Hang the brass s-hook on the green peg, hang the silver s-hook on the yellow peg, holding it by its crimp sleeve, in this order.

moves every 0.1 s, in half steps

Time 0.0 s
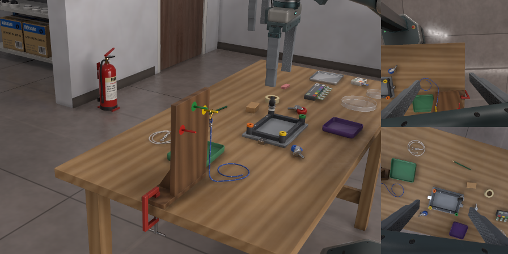C524 R562595683500600500543500590128e630541733 L556596539500600500457500410128e624544489

R504498502 L504498502
B500498495
B500493482
B500486465
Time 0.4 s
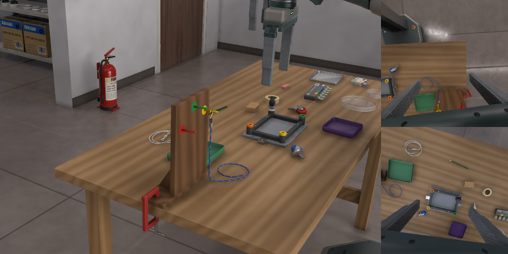C524 R565595688500600501546499589128e633541735 L554596544500600501454501411128e622544492

B501479449
B501475438
B500473433
B500473433
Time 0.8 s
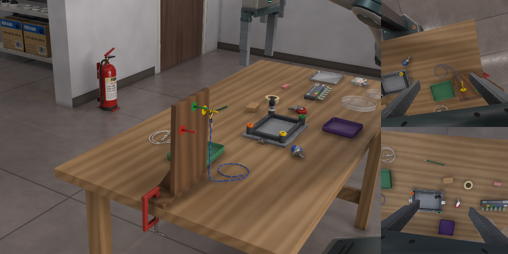C524 R583595723500600500562500579128e657541755 L547596583500600499438500421128e605544516

L503498492 B500475438
B500479448
B500485463
B500493480
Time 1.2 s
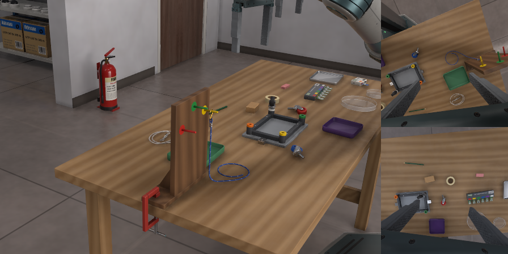C524 R602595745500600500572500570128e681541767 L547595611500600499428500430128e594544539

hold
hold
hold
hold
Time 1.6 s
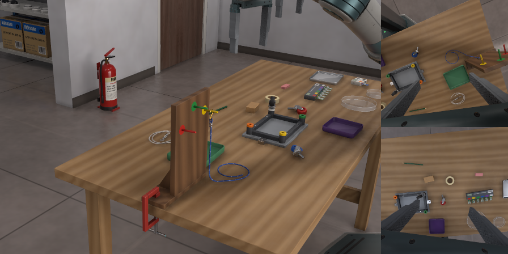C524 R601595744500600500572500570128e682541767 L546596610500600500428500431128e593544541

hold
hold
hold
hold
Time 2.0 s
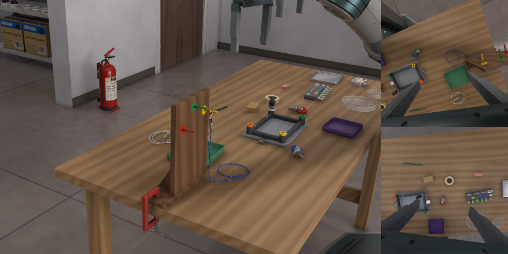C524 R602595745500600500572500569128e683541768 L546596611500600500428500431128e593544541

hold
hold
hold
L490512467488512518488
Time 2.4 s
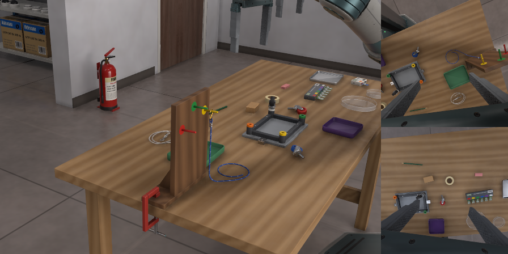C524 R602595744500600500572500570128e683541768 L546596611500600500428500431123e593544541

L472528431478522533476
L457542404467530548500
L447546395462530553486
L443546390458530553500
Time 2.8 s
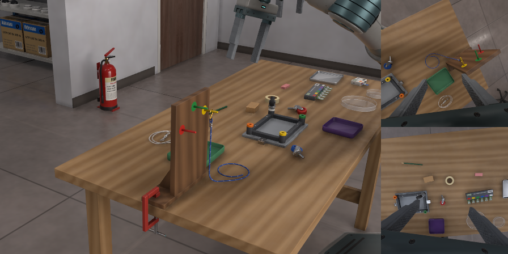C524 R602595744500600500572500570128e683541768 L540602598478597487422475443090e597550534

L440546386454528552486
L441544378453528550500
L447546371451530548485
L456544364451534544500
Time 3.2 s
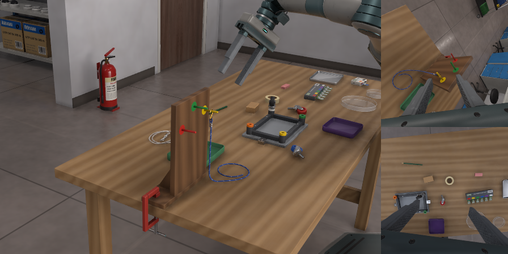C524 R602595745500600500572500569128e683541768 L529610579449581471427441465061e608551526

L468542363448538538486
L481540369448540534500
L490538380447542528487
L498538396446544524500
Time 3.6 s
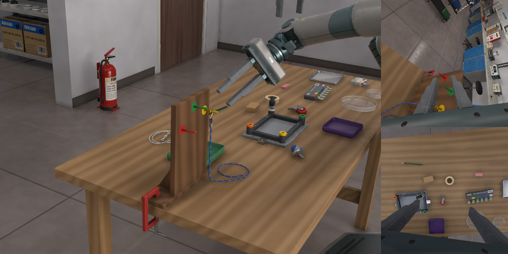C524 R602595744500600500572500570128e683541768 L524618556425556464439421505034e624550520

L504536411446546520500
L510536430446548518500
L514536448446548516500
L514536468445548514500
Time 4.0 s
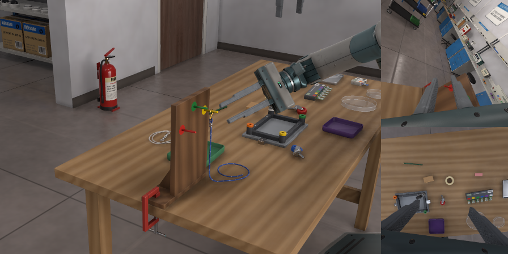C524 R602595744500600500572500570128e683541768 L525624544411537472454423544034e636552515

L512534484445546514500e539546473
L512534501445546514500
L512534515445546514500
L509534527448548516500
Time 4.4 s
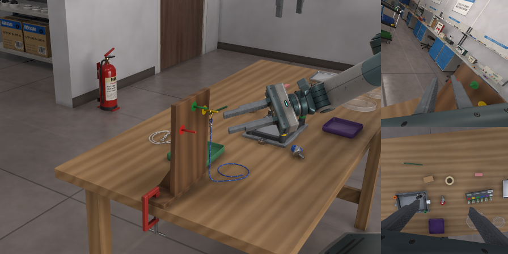C524 R602595744500600500572500570128e682541768 L526630544403522487476438575034e642560511

L508534537448548518500
L508534549448550520500
L509532559450550522500
L508532570452550524500
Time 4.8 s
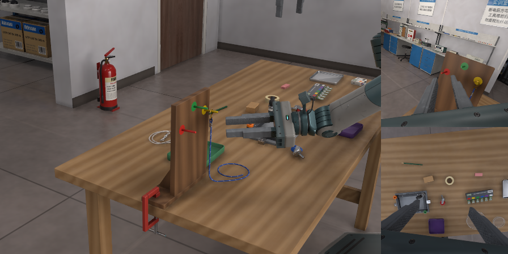C524 R602595744500600500572500570128e682541768 L527636552401510510505462592034e643569509

L509532577454550523500
L508534584455552525500
L504534586459554527500
L494534583465554524500
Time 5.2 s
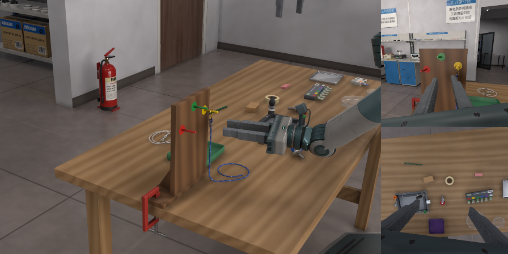C524 R602595744500600500572500570128e682541768 L527641563406503533532485594034e638576508

L485532574474550519500
L484524550483536512500
L491512527
hold
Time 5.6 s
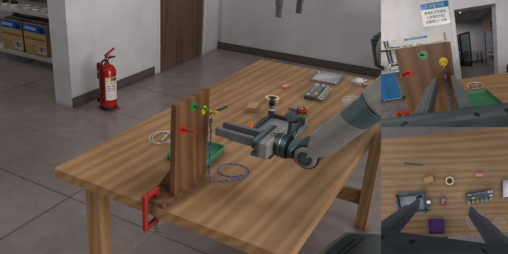C524 R601595744500600500572500570128e683541768 L524646573416500554554500584034e628579510

hold
hold
hold
hold
hold
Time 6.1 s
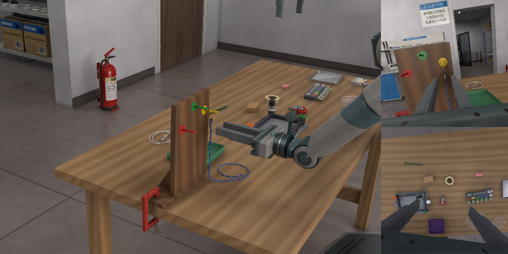C524 R602595744500600500572500570128e683541768 L525646573416500554554500584034e628579510

L504496500
R504498500
hold
L504496500
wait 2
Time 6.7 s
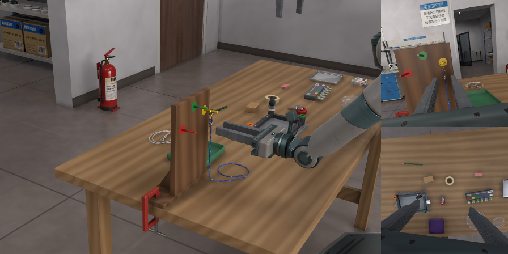C524 R602595744500600500572500570128e683541768 L525645573416500554554500584034e628579510

L489498509500500500495
L476500517498500500491
L465500524
L465500524498498500497
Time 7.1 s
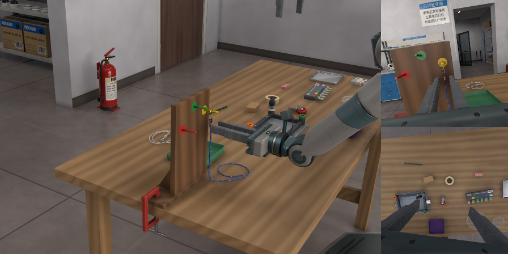C524 R602595744500600500572500570128e683541768 L521646576416500554554500584022e625580510

L470498520500498500500
L478498517
hold
L495496505
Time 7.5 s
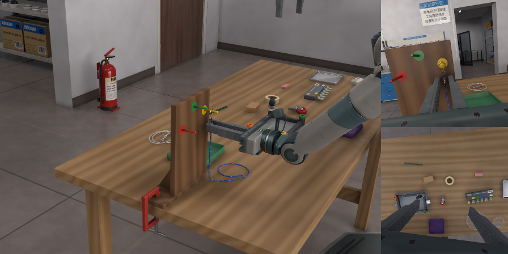C524 R602595744500600500572500570128e683541768 L517646578415500553553500585022e622582511

L500496502
L502496500500500500478
hold
hold
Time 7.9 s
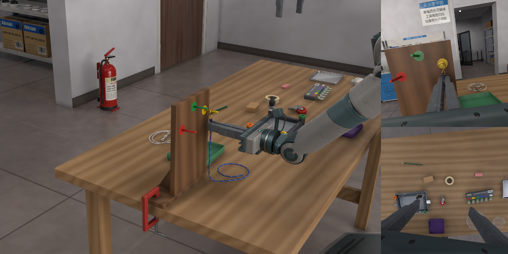C524 R602595744500600500572500570128e683541768 L517646578415501553553500585005e622582511

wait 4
L504494500
L508490497500500502500
L521488489
L536488480
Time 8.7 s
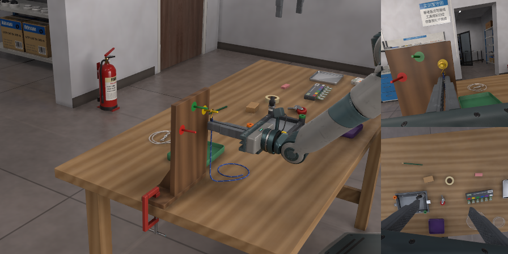C524 R601595744500600500572500570128e683541768 L517645578415500553553500585005e623581511

L542488467
L535484458
L511474442
L482462434e516474500
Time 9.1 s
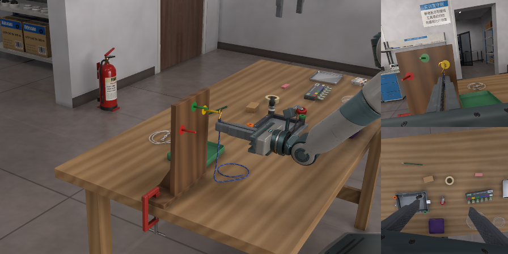C524 R602595744500600500572500570128e683541768 L523643571415500553553500585005e628577510

L462460436
L457464447
L470474467
L484484484
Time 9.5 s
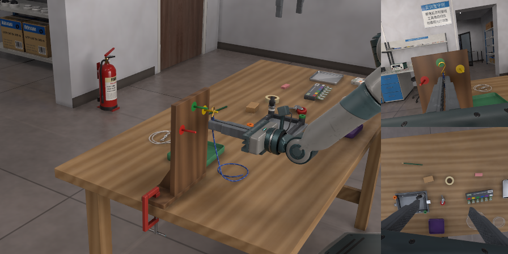C524 R602595744500600500572500569128e682541768 L517638563416500554554500584005e628574511

hold
L502496498
hold
hold
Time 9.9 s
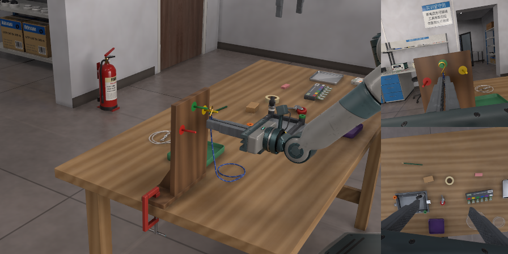C524 R602595744500600500572500570128e683541768 L515637562415500553553500585005e628574511

hold
hold
hold
hold
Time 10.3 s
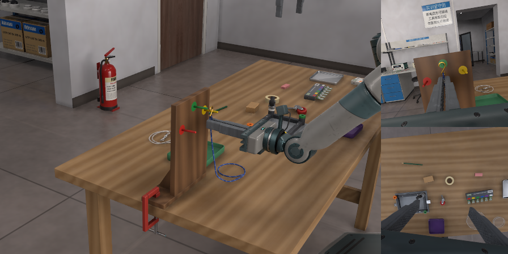C524 R602595744500600500572500570128e683541768 L515637561415500553553500585005e628574511

hold
hold
hold
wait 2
L495498505
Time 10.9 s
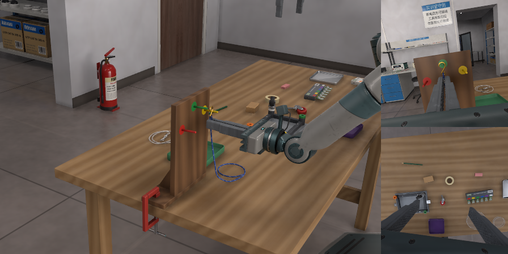C524 R602595744500600500572500570128e683541768 L515637562415500553553500585005e628574511

L487498510502500500500
L478500517
L472500519
L468502522
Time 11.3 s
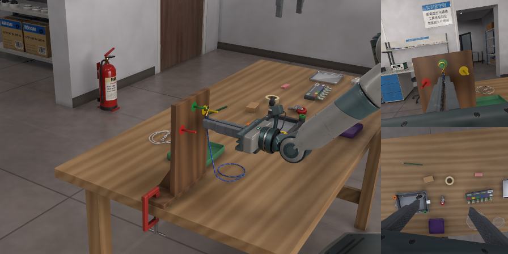C524 R602595744500600500572500570128e683541768 L512637564415500553553500585005e625575511

L468502522
L480502514
L491504507
hold
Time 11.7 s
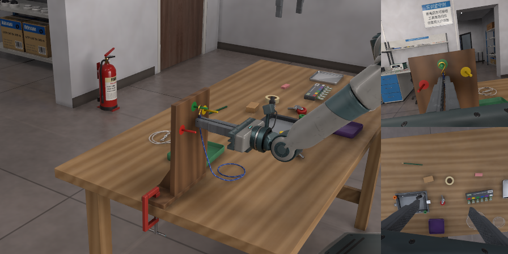C524 R601595744500600500572500570128e683541768 L508638566415500553553500585005e621577512

hold
hold
hold
L502498500498500498519
L504498500
